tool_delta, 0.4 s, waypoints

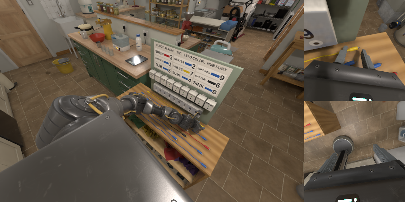R 510 303 -136, 0 100 0, 67 0 -74, 110. L 346 711 427, 72 64 26, 34 1 -94, 42. Base. Head 48 47. Camera 745, 0 73 68, 100 0 0

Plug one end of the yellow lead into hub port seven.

R500500500 L506496519500500500500 B500500500 E499500
